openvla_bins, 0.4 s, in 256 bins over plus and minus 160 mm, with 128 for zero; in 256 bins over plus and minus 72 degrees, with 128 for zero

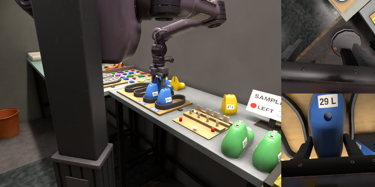R 100 -38 1083, 1 94 35, 59 28 -76, 66. L -397 -317 1137, 0 94 35, 97 8 -22, 110. Base. Camera 430, 0 -94 -35

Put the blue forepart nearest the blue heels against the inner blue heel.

126 147 134 128 128 128 131 128 128 128 128 128 128 255 128 128 128
